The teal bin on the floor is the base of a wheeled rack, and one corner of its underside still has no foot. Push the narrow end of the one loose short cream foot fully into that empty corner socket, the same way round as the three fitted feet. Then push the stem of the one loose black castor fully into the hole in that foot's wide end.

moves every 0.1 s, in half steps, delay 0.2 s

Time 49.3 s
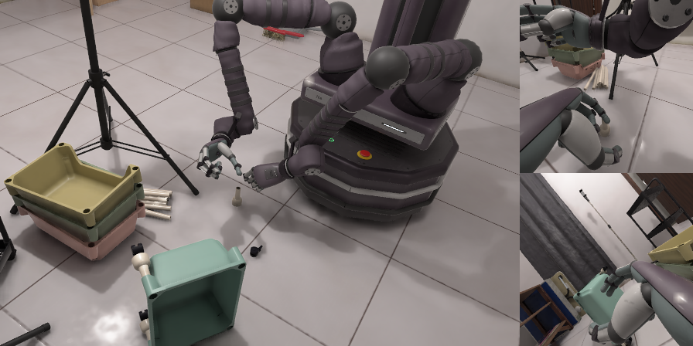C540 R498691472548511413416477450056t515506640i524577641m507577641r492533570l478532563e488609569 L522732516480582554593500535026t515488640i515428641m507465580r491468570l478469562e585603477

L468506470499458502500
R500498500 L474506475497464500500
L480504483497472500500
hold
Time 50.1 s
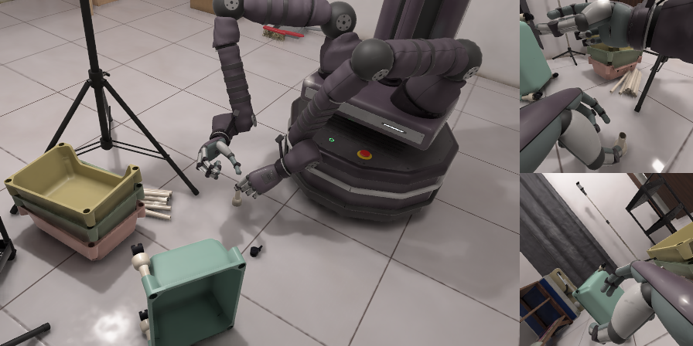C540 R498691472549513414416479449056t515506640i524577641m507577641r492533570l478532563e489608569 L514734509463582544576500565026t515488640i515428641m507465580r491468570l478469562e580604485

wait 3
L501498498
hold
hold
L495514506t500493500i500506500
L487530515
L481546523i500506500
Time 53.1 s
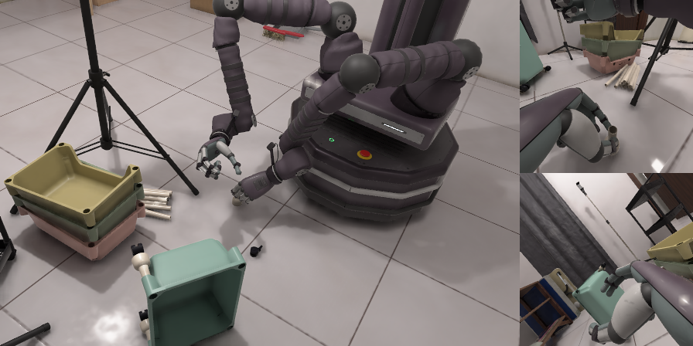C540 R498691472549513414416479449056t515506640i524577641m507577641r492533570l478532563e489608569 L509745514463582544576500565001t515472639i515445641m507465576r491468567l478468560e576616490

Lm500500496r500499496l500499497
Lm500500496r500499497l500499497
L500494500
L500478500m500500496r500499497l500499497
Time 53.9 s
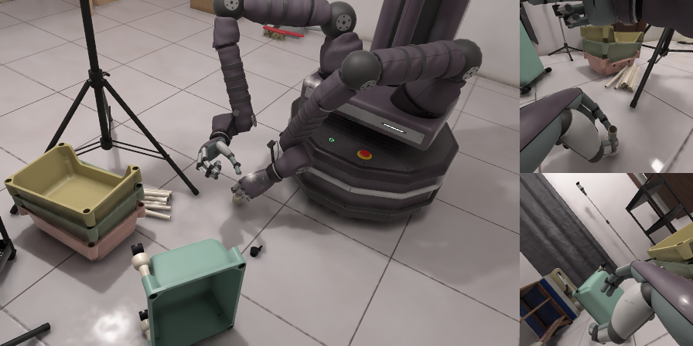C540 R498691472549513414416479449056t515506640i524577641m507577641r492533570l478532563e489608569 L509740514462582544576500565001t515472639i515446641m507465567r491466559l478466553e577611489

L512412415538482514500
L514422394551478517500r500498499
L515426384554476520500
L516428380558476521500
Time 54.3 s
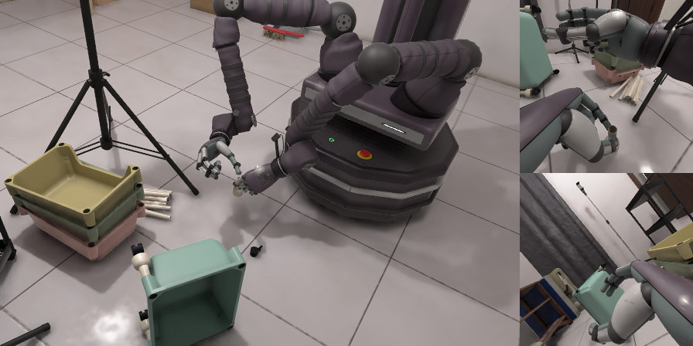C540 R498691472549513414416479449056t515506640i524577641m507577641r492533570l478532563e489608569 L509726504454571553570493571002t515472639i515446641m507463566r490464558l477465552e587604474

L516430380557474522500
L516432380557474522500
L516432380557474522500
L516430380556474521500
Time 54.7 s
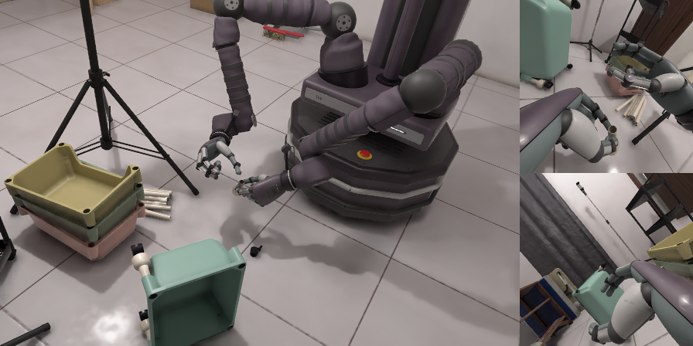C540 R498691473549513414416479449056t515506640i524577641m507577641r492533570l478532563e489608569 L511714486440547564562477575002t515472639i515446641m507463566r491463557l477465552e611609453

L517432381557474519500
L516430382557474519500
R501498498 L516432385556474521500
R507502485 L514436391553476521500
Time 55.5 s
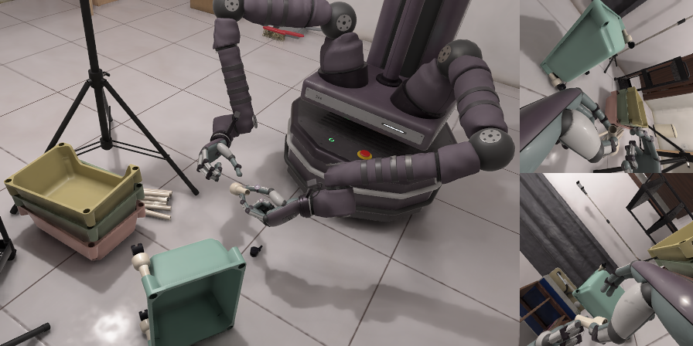C540 R499692469549513414416479449056t515506640i524577641m507577641r492533570l478532563e489609567 L513692452419496558551447568002t515472639i515446641m507463566r491463557l477465552e652635443

hold
hold
hold
L500498500
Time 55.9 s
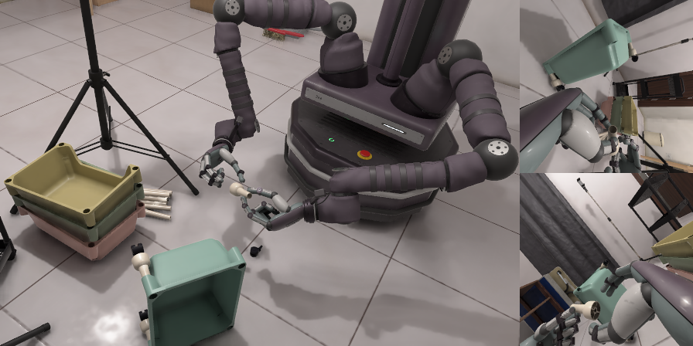C540 R501692466549513414416479449056t515506640i524577641m507577641r492533570l478532563e489610565 L514689447417489554550443565002t515472639i515446641m507463566r491463557l477465552e655640444

hold
R501498498t500506500i500495500m500495500
R506498490498498499500t500505500i500498500m500498500r500500499
R512498479t500505500i500496500m500496500r500499500
R517498470m500499499r500500499
R521498466497498500500i500498500m500498500r499500500
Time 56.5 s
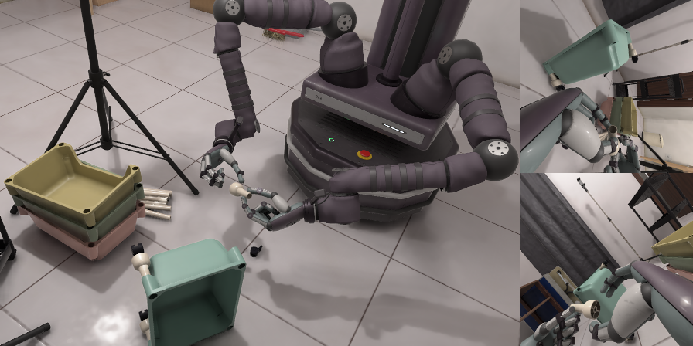C540 R501692465549513414417479449049t515511640i524574641m507574641r492533570l478532563e489611564 L514689447416489554550443565002t515472639i515446641m507463566r491463557l477465552e655640444

R519498469i500498500m500498500
R516500475i500499500m500499501r500500501
R511500483t500503499i500497499m500498499r501500500l500500499
Rt499500500i500501500m500501500l500499500
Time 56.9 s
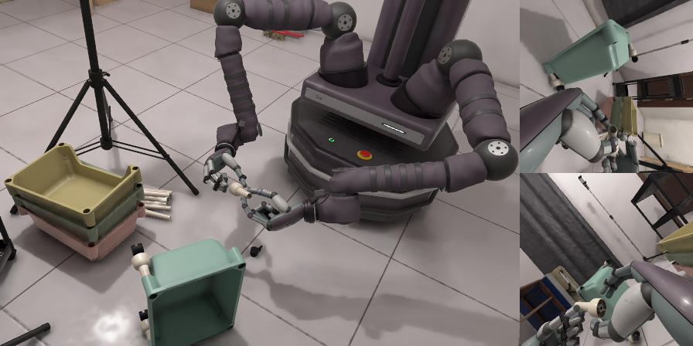C540 R504692460550512414417479448045t515512640i524572641m507572640r491532570l478532563e490613561 L514689447416489554550443565002t515472639i515446641m507463566r491463557l477465552e655640444

Rt500499500i500501500m500501500
Rr499500500l500500501
Rt500499500
hold
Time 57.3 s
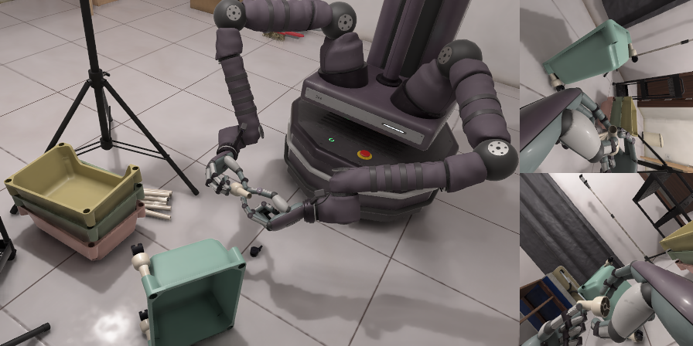C540 R505693458550512414417479448045t515512640i524572641m507572640r491532570l478531563e490613560 L514689447416489554550443565002t515472639i515446641m507463566r491463557l477465552e655640444

Rt500506500i500494500m500494500
Rt500504500i500498500m500498500
Rt501516497i499493498m499493497r500500498l500500498
Rt500504500i500495500m500495500r501500500l500500499
Rt500503500i500496500
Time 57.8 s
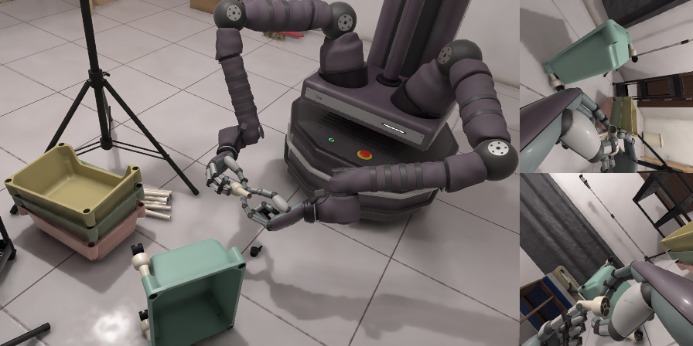C540 R505693458550512414417479448035t515518639i523568640m506568640r491532570l478532563e490613560 L514689447416489554550443565002t515472639i515446641m507463566r491463557l477465552e655640444

Rt500506500i500497500m500498500
Rt502524494i499492497m499492496r500501497l500501497
Rt503537487i498485494m499485493r499500496
Rt503536487i498483494m499484493
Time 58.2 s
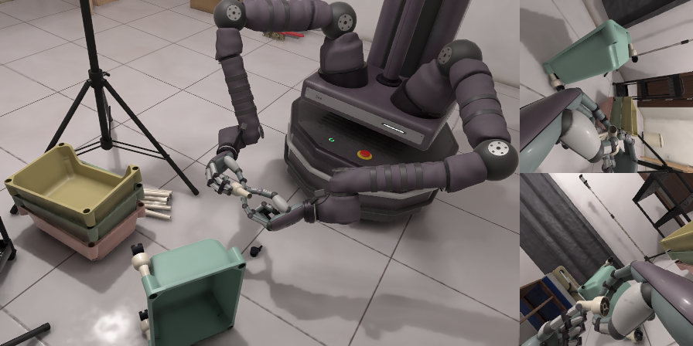C540 R505693458550512414417479448029t516522639i524565640m506566640r492533569l478532561e490613560 L514689447416489554550443565002t515472639i515446641m507463566r491463557l477465552e655640444

Rt503536487i497480493m500481492r500501496l500501497
Rt503534488r500501497
Rt503532489i497482494m500482493r500501497l500501497
Rt502529490i498484495m500484494r500501497l500501497
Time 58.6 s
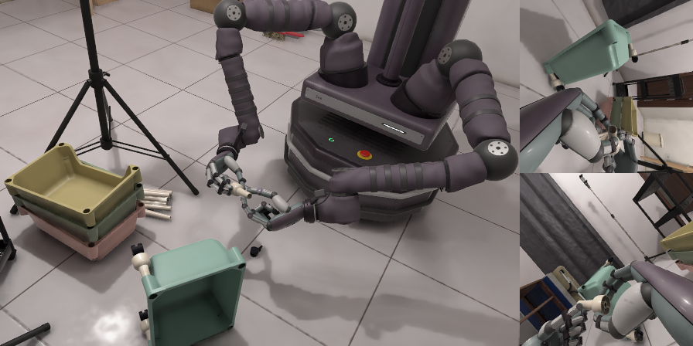C540 R505693458550512414417479448027t515524639i524565640m506565640r491534564l478533557e490613560 L514689447416489554550443565002t515472639i515446641m507463566r491463557l477465552e655640444

Rt502526492i498486496m500486495r500501497
Rt502524493i498487496m500488495r500501497l499501497
Rt502522494i498488496r500501497
Rt502520495i498489497m499489496l499501498
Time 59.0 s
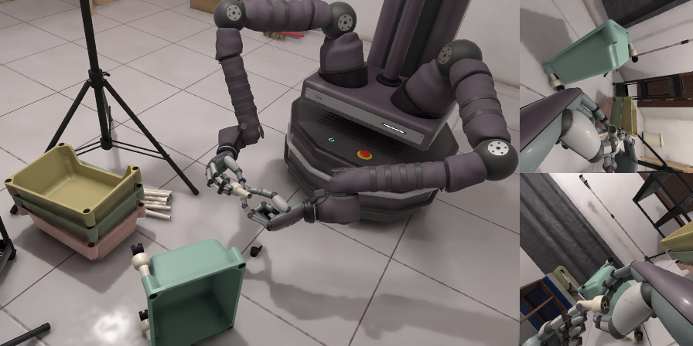C540 R505693458550512414417479448027t516523639i524565640m506565640r491535560l478535554e490613560 L514689447416489554550443565002t515472639i515446641m507463566r491463557l477465552e655640444

Rt501519495i498490497m500490496r500502498 Lt501490497i502510496
Lt500497499i500503499
Rt502521494i498489497m500489496 Lt500501500i500499500
Rt502523493i498488496m500488495 Lt500503500i500497500
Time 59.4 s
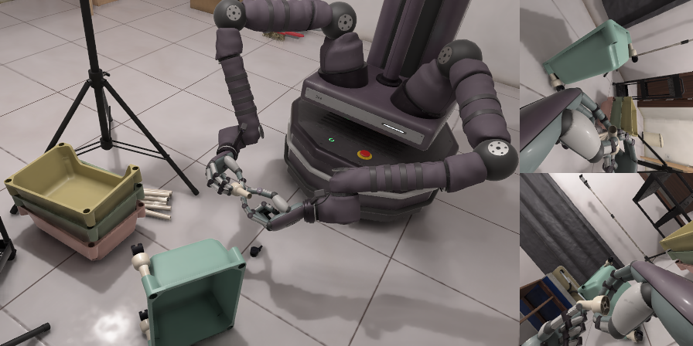C540 R505693458550512414417479448028t516523639i524565640m506565640r491537557l477536552e490613560 L514689447416489554550443565003t515472639i515445641m507463566r491463557l477465552e655640444

Rt502524493i498487496 Lt500505500i500495500
Rm500487495 Lt500517500i500483499m500502506r500502505l500502505
Rt502525493 Lt500514500m500503509r500502506l501503506
Lt500509500i500490500m500502510r500502506l501503507
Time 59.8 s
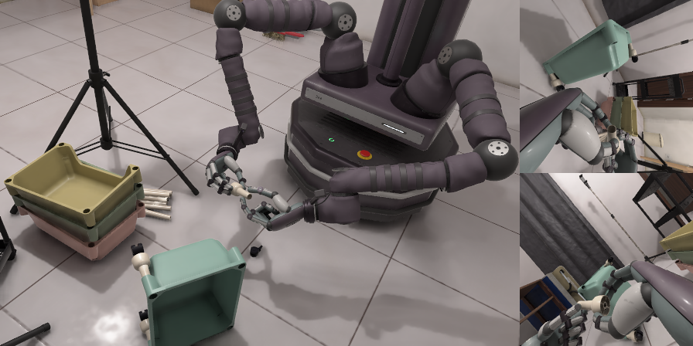C540 R505693458550512414417479448027t516523639i524565640m507565640r491537557l477536552e490613560 L514689447416489554550443565013t515479639i515438641m507463567r491464558l478465553e655640444

Lm500500507r500501506l500501506
Lm500499505r500502506
L504498498r500502505l499500503
L519498487r500502503
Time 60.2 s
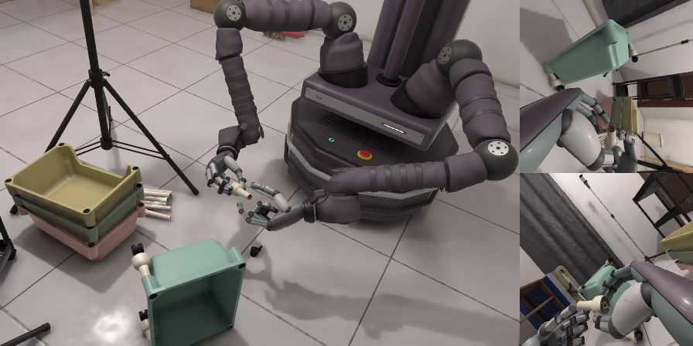C540 R505693458550512414417479448027t516523639i524565640m507565640r491537557l477536552e490613560 L514689447417489554550443565026t515488639i515428641m507465578r491466567l478468561e655640444

L533494470500500497500
L544478445498500490500
R500496497 L543460424495502478500
R496490480504504508500 L528436408491502464500
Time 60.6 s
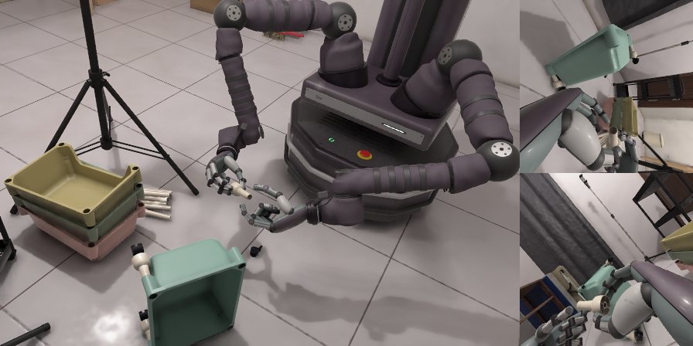C540 R505693458550512414417479448027t516523639i524565640m507565640r491537557l477536552e490613560 L517688444416490554549442565026t515488639i515428641m507465579r491468570l477468562e659639444

R490484460507508516500 L508418401489502451500
R481476429512516529500 L490400394485502443500
R476470404517522538500 L481390392484502439500e396296527
R473462383522526545500 L477388394485502440500e401342539
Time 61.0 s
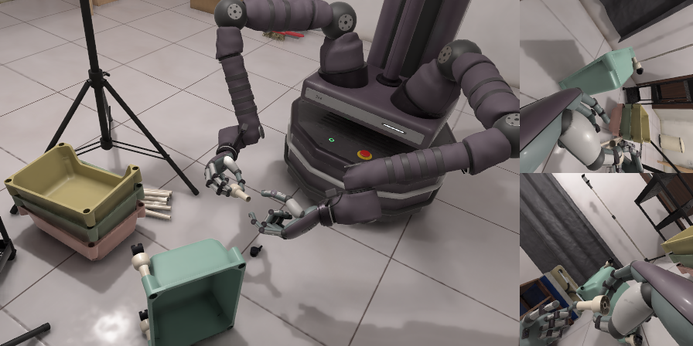C540 R503691454546517413417475451027t516523639i524565640m507565640r491537557l477536552e491611557 L520680430417511555537436568026t515488639i515428641m507465579r491468570l477468562e653611441

R471458370525530550500 L479394401485500443500e411390540
R474460370525530550500 L482412419488500453500e423430535
R479464377522528548500 L486432439490500463500
R490474397517520535500 L493458462494500476500
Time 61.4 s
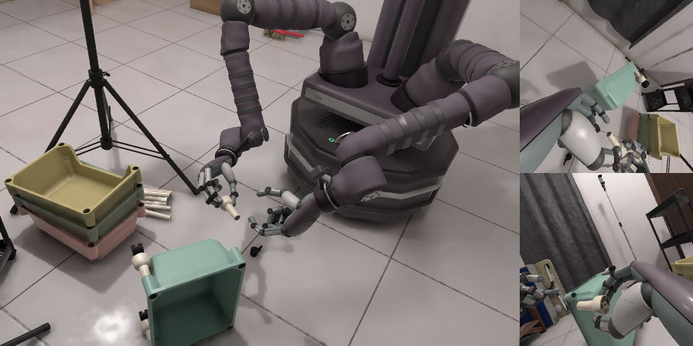C540 R498687435527537411419459458027t516523639i524565640m507565640r491537557l477536552e498603544 L517666414425539554517433572026t515488639i515428641m507465579r491468570l477468562e639590446

R505484420510512522500 L496476480
R509492450
hold
R503496490502502501500
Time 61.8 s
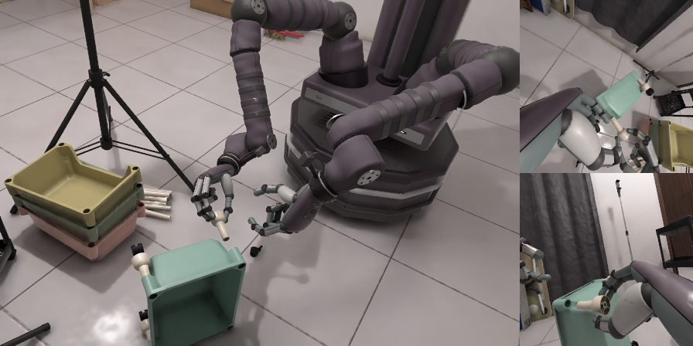C540 R496685421513546412422450462027t516523639i524565640m507565640r491537557l477536552e505601533 L517661409430548553510433574026t515488639i515428641m507465579r491468570l477468562e634587448

hold
hold
hold
hold
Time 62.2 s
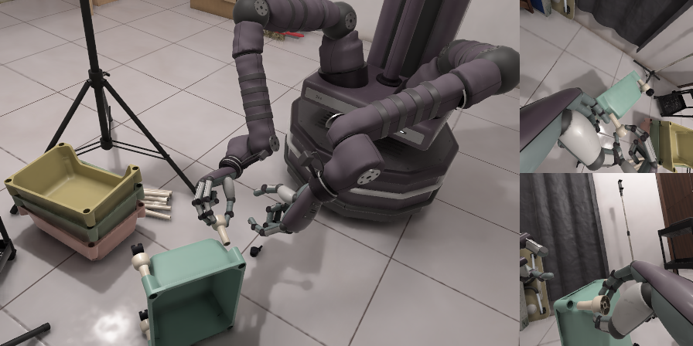C540 R497684419512547413422450462027t516523639i524565640m507565640r491537557l477536552e505600532 L517661409430548553510433574026t515488639i515428641m507465579r491468570l477468562e633587449

Lt515494501i500488501m499501506r500500501
Lt545471495i502463499m498492536r501504516l500501505
Lt561444478i507434486m496442565r497476557l497496531
L502498501t547423458i509436477m498385544r493413564l487455556
Lt504420447i510451471m499381504r491373525l479406535
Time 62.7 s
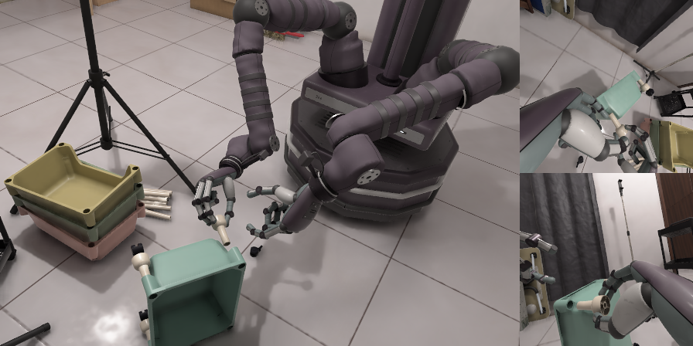C540 R497684419512547413422450462027t516523639i524565640m507565640r491537557l477536552e505600532 L517661409430548553510433574025t559462635i517390640m505455620r491471592l477470572e633587449

Lt484446462m501425476l482404502
Lt483474481i503490489m501475483r498455477l494439478
Lt492493495i501497496m500489489r500489490l501480485
L499500502t496499501r500493492l502494494
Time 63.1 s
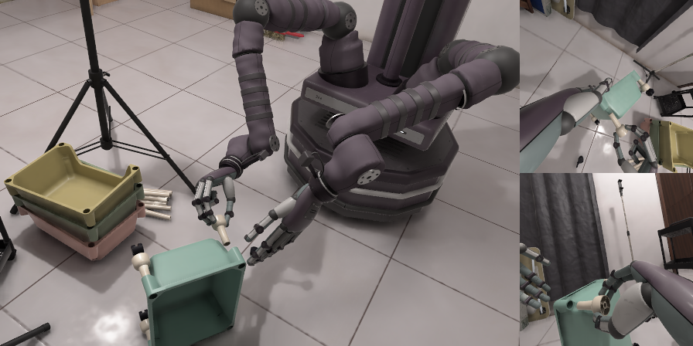C540 R497685419512547413422450462027t516523639i524565640m507565640r491537557l477536552e505600532 L517661409430548553510433574030t565384583i527341611m504336624r482346619l457370602e634587448

R501500498496496499500 L488514498t497499500i500500499
R503500497493494496500 L477530496i500501501m500498498
R504500495490492494500t503524493i497487496m499487494 L461552493
R505500494490490494500 L451564493
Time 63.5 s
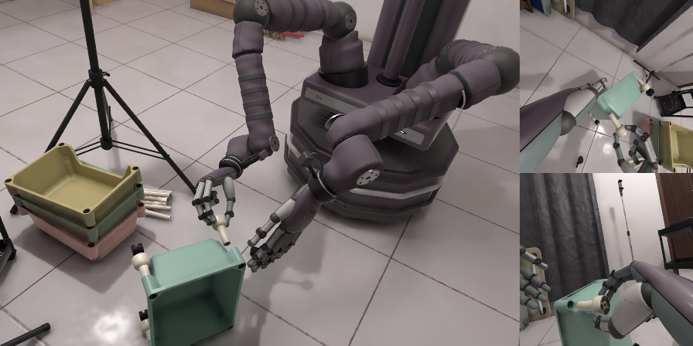C540 R497685419514546412422450462027t516523639i524565640m507565640r491537557l477536552e505601532 L515663409430548553510433574031t562382583i527341610m504330617r482339611l459364596e632589448

R506500492491492495500 L453562494
R505500491t502526493i498486496m500487495 L457552498
R506498490t501528492i498485495 L466536506
R505498491m500486495 L474524512
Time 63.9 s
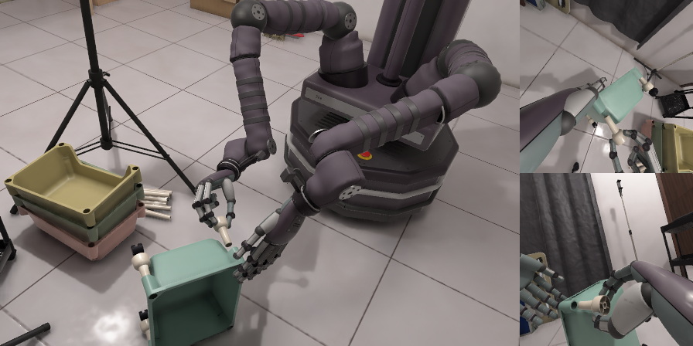C540 R498685418519541411423450461027t517523639i523565640m506564639r491537557l477536552e504604533 L508672408430548553511433574032t562382582i527341610m504329616r482339611l459364596e624598449

R505498491t501527492m500487495 L480512514500498500500
R504498493 L486506514
R504498495t500526492i498486495 L492502509
hold
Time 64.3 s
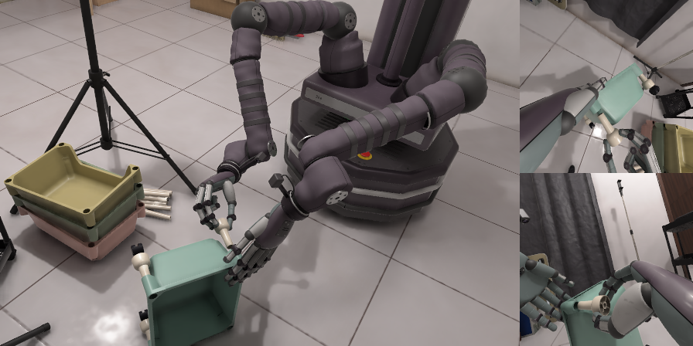C540 R498685417519541411423450461027t517523639i523565640m506564640r491537557l477536552e504605532 L505675409430548553510433574032t562382582i527341610m504329616r482339611l459364596e620600450

hold
hold
hold
hold
R503496500 Li500500499
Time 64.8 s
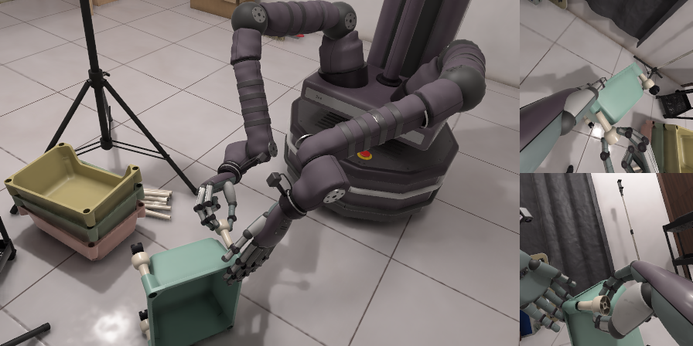C540 R499685416519541411423450461027t516523639i523565640m506565640r491537557l477536552e505605532 L504676410430548552510433574032t562382582i527341610m504329616r482339611l459364596e620600450

R504496498t500525493i499487496m500488495
hold
R504496498
Li500500501
Rt501524493
R501498498
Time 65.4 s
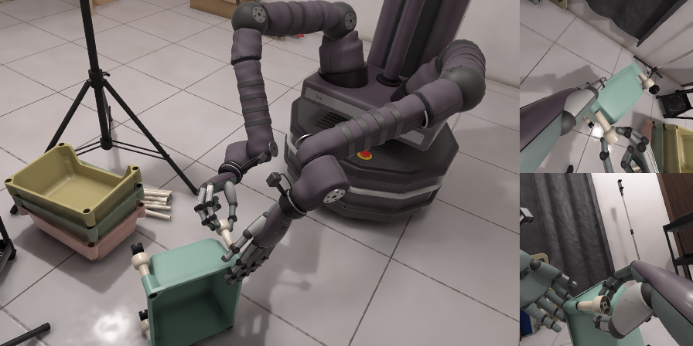C540 R499684416519541411423450461027t515523639i524565640m506565640r491537557l477536552e505605532 L504676410430548553510433574032t562382582i527341609m504329616r482338610l459364596e620600450

Rt501523493
hold
hold
hold
R501496498
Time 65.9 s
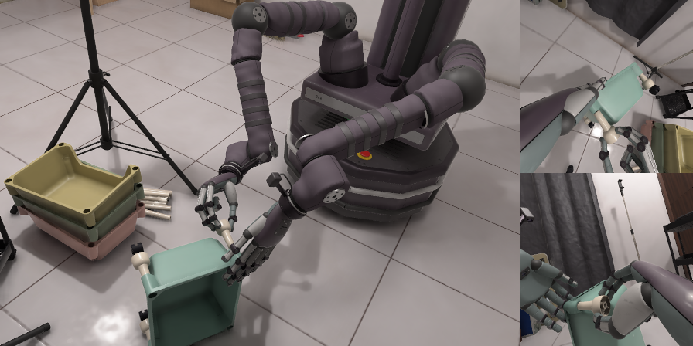C540 R499684416519541411423450461027t515522639i524564640m506565640r491537557l477536552e505605531 L504676410430548553510433574032t562382582i527341610m504329616r482339610l459364596e620600450

hold
R501496496 L499498502
R501498496 L499498504
R504498495 L498498506
R505498494 L496498507
R508498491 L494498510
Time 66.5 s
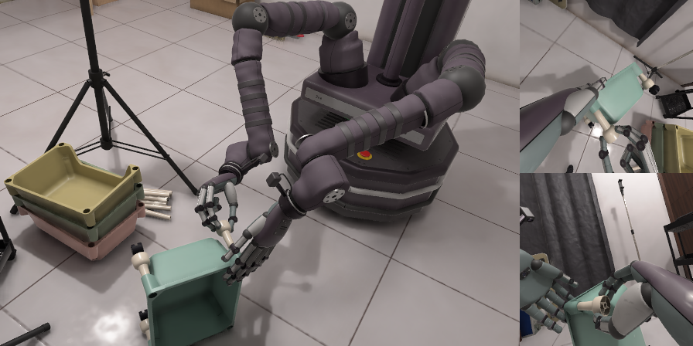C540 R499684415519541411423450461027t515522639i524564640m506565640r491537557l477536552e505605531 L504676410430548552510433574032t562382582i527340609m504329616r482338610l459364596e620600450

R509498489t502524493 L492498512502502501500
R512498489 L491498513r499501502
Rt504525493 L493498515
R511496491 Li500503503r500503504
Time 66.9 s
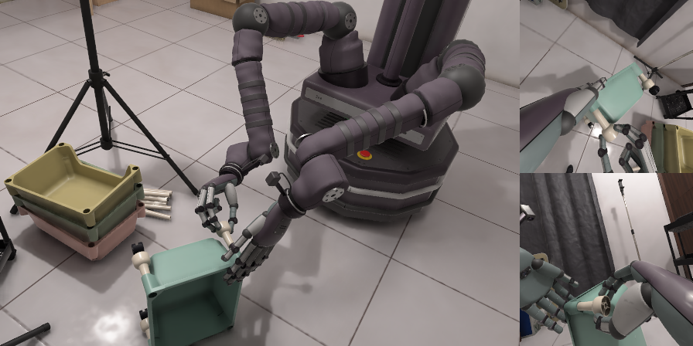C540 R500685414519541411422450461027t514522639i524564640m506565640r491537557l477536552e506605530 L504676410430548552510434574033t562382582i527339608m504328615r482336608l459364596e620599450

Lm500502502r500502503
Li500503504r500503503
Li500503504r500503504
Rt505526492i497487496m500487495 Lm501502502r500505505
Lm501502503r500506507
Li500505506
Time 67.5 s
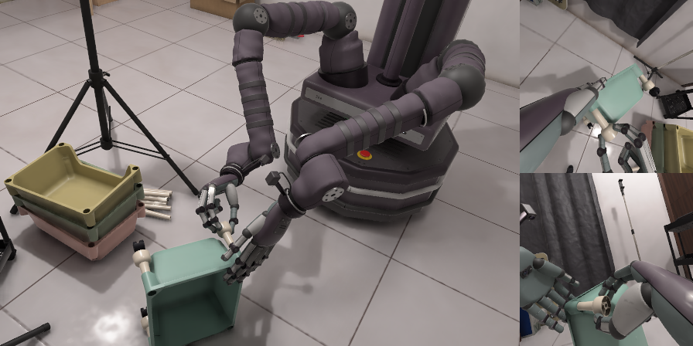C540 R500684414518541411422450461027t514522639i524564640m506565639r491537557l477536552e506605530 L504676410430548552510434574033t562382582i527339607m504329615r481335607l459364596e620599450

Rt505527492 Lr500507507
Rt505528492i498486496m500486495 Li499505505r500507507
R509496489 L490500518m500502503r500506507
R510496488 L489498519i499504504
R512496486 L488498521i500504504m500502502r500506507
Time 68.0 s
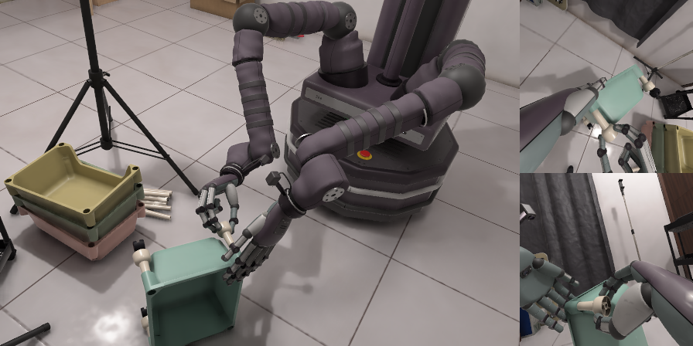C540 R500684414518541411422450461027t514522639i523564640m506565640r491537557l477536552e506605530 L504676410430549552509434575031t562382582i527342611m505328616r482339610l459364596e620599450

R513496485 Li500504504m500502502r500506506
hold
Li499504505m499503503
hold
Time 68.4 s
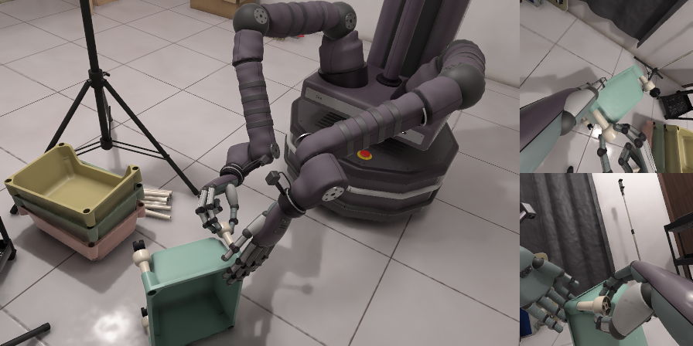C540 R500685414518541411422450461027t514522639i522564640m506565640r491537557l477536552e506606530 L504676410430549551509434575031t562382582i527342611m505328615r482338610l459364596e619599450

Li499504505m499504504r500507508
Rt506527492i499487496m500487495 Li500503504
hold
Lm500502503r501507508
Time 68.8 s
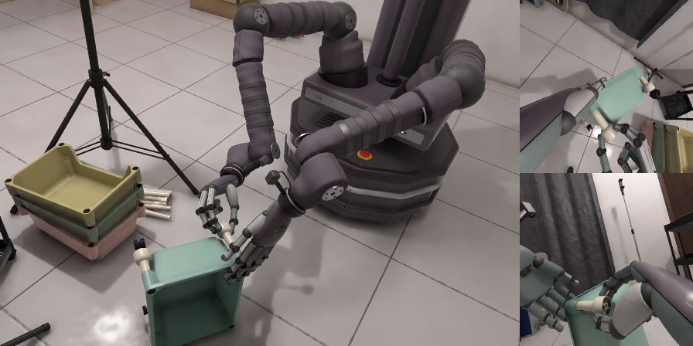C540 R500685414518541411422450461027t514522639i523564640m506565640r491537557l477536552e506606530 L504676410430549551509435575031t562382582i527341610m504331617r481338610l459364596e619598451

hold
Lm500502502
Lm500502502r501507508
Li499504504
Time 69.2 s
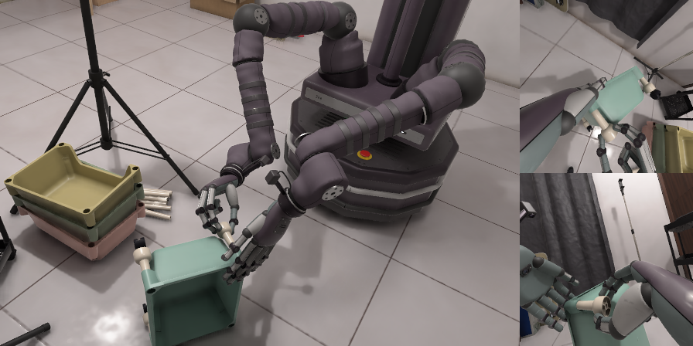C540 R500685414518541411422450461027t514522639i523564640m505565640r491537557l477536552e506606530 L504676410430549551509435575031t562382582i527340610m504330617r482339611l459364596e619598451

hold
R509496489 L489500519
R508498491 L491500516m500501501
R505500494t507528492 L493500515
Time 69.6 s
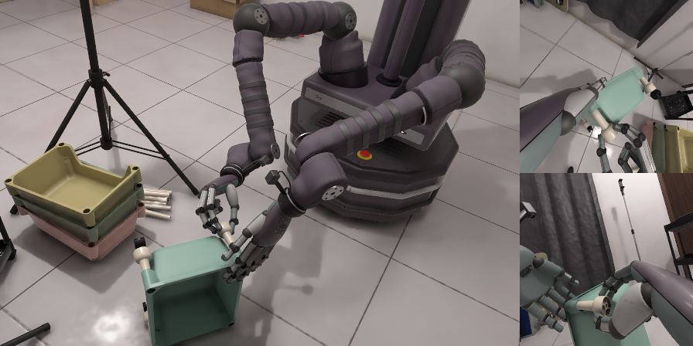C540 R500685414518541411422450461027t514522639i523564640m505565640r491537557l477536552e506606530 L504676410430549551509435575031t562382582i527341610m504331617r482338610l459364596e619598451

R502502494 L494500513m500500501r501508509
R500504497 L495500512m500500501
R497504497 L495500509503502503500i499502503m500500501
R497504497 L496498507m500501501r501507507
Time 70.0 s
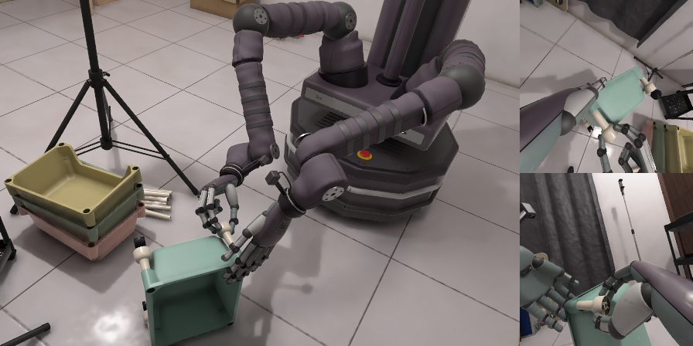C540 R500685414519541411423450461027t516522639i523564640m506564640r491537557l477536552e506606530 L504676410430549552509434575031t562382582i527342612m504329616r482339612l459364596e619599450

R498504496t504527492 L496498507i499500501
Lm500501501
R501502496 Li499501501m500500499r500504504
Li499500500m500499499
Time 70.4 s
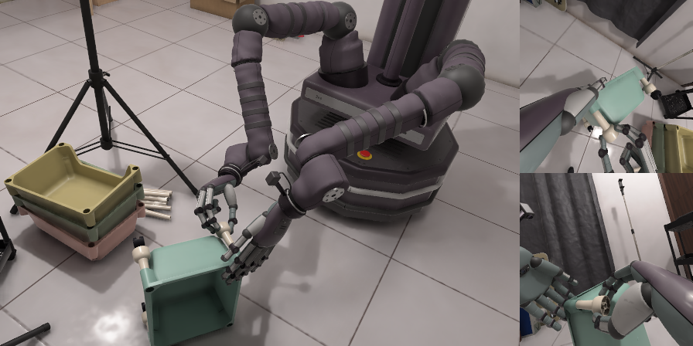C540 R499685414519541411423450461027t517522639i524564640m506564640r491537557l477536552e505606531 L504676410430549552510434575031t562382582i527341611m504330618r482341614l459364596e620599450

Lr500503503
Li499500500m500499499
Li500501501r500503503
hold
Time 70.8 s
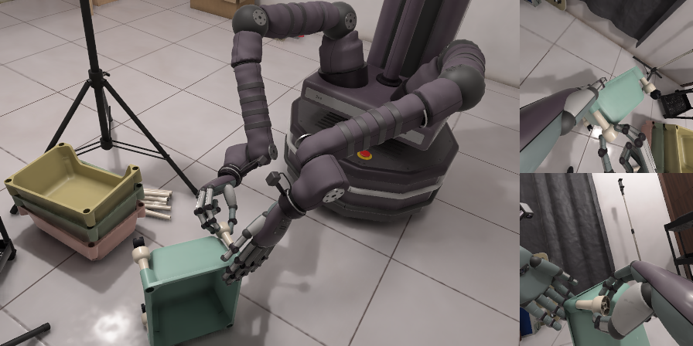C540 R499686414519541411423450461027t517522639i524564640m506564640r491537557l477536552e505607531 L504676410430548552510434575032t562382582i527340610m504329616r482340612l459364596e620600450

Li500501500
Lr499503504
Li500502501r499503504
L499498504i500501501
R501500498 L500498503i500499500
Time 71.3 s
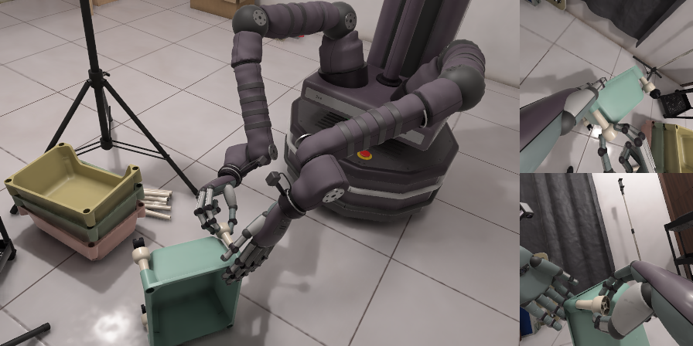C540 R499686414519541411423450461027t517522639i524564640m506564640r491537557l477536552e505607531 L504676410430548552510434574031t562382582i527341610m504329616r482338611l459364596e620600450

Rt502527492 Lr500504504
R500498500 L500498503
R503494500503504503500 Li501500500
R506492500507506504500 L499498504i500501501
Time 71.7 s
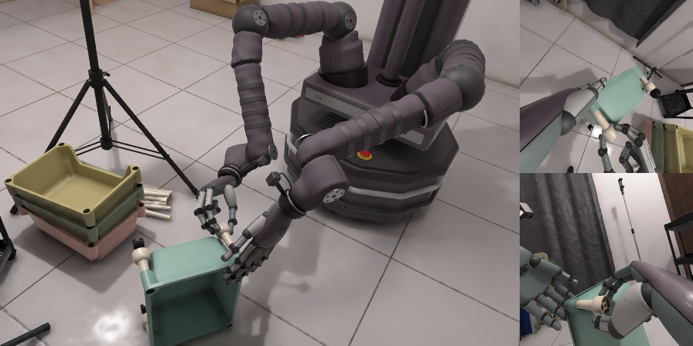C540 R499686414519541411423450461027t517522639i524564640m506564640r491537557l477536552e505607531 L504676410430548553510434574032t562382582i527340609m504329616r482340612l459364596e620600450

R508488499509508505500
R508484499510508506500 Li500500499
R510484501510508506500 L498498506i500500499r499502502
R511486499510506506500 Li500501500
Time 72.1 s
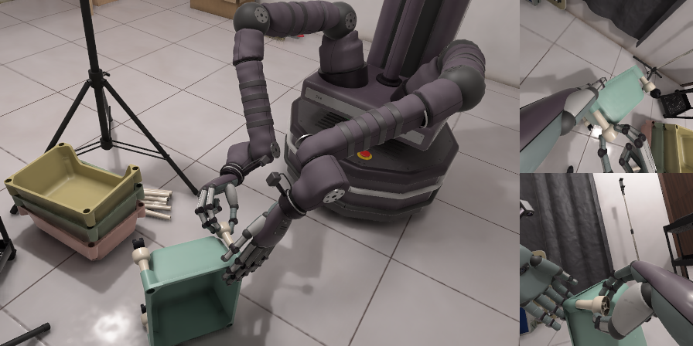C540 R500685415515544412422450462027t516522639i523564640m506564640r491537557l477536552e506604530 L504676410430548553510434574032t562382582i527340610m504329616r482340612l459364596e620600450

Li500500501
R504494498t502526493m501488495 Lr500502503
hold
Li500501500
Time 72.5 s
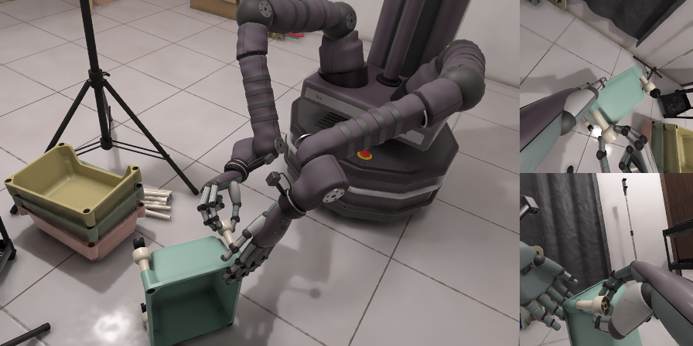C540 R500684415512548413423450461027t516522639i523564640m506564640r491537557l477536552e508600529 L504676410430548553510434574032t562382582i527340609m504329616r481339611l459364596e620600450

Li500501501
Lr500502503
Rt502525493i497488496
Lr501502502
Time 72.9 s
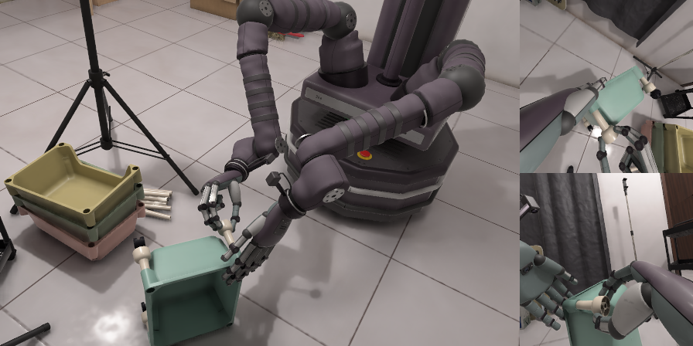C540 R500684415512549413423450461028t516522639i524564640m507564640r491537557l477536552e508600529 L504676410430548552510434574032t562382582i527340609m504329616r481338610l459364596e620599450

Lr501504504
Rt503526493
R505498497t504532489i498484495m499485493
R508496494502502501500t504534489m499484493 L495496509
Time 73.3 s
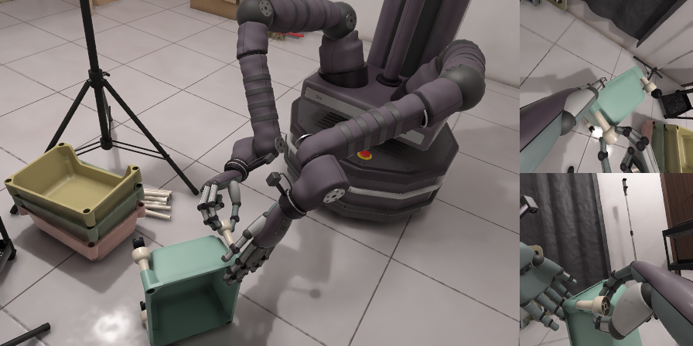C540 R500684415512549413423450461028t515522639i522564640m507564640r491537557l477536552e508600529 L504676410430549552510434575032t562382582i527340610m504329616r481339612l459364596e620599450

R511496491 L494496513503502503500r501502501
R513496488504502501500i498483495 L493496515506504502500r501502501
R514496486504502501500 L492496519r501502500
R514496486506502502500 L492496519507506504500r501501499
